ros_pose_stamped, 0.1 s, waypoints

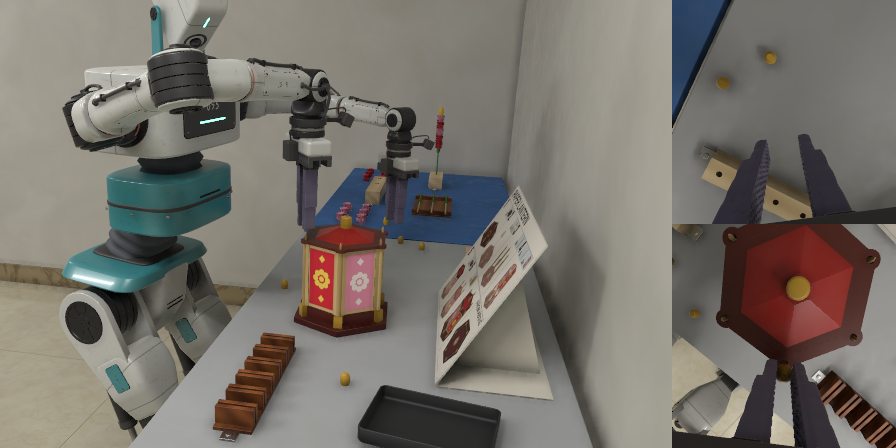R 399 -73 214, 0 0 -100, 70 -71 0, 16. L 447 408 105, -1 0 -100, 75 -67 0, 32. Base. Camera 869 -1168 559, -33 90 -28, 93 36 3
right_pose: {position: {x: 0.3989, y: -0.0735, z: 0.2135}, orientation: {x: -0.926, y: -0.378, z: -0.001, w: 0.000}}
right_gripper: {position: 0.0156}
left_pose: {position: {x: 0.4467, y: 0.4084, z: 0.1053}, orientation: {x: -0.913, y: -0.409, z: 0.003, w: 0.000}}
left_gripper: {position: 0.0315}
base: {forward: 0.0000, left: 0.0000, turn_left: 0.000}

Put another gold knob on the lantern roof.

right_pose: {position: {x: 0.3993, y: -0.0736, z: 0.2135}, orientation: {x: -0.926, y: -0.378, z: 0.001, w: 0.000}}
right_gripper: {position: 0.0000}
left_pose: {position: {x: 0.4434, y: 0.4931, z: 0.0646}, orientation: {x: -0.912, y: -0.410, z: 0.000, w: 0.002}}
base: {forward: -0.0001, left: 0.0000, turn_left: 0.000}
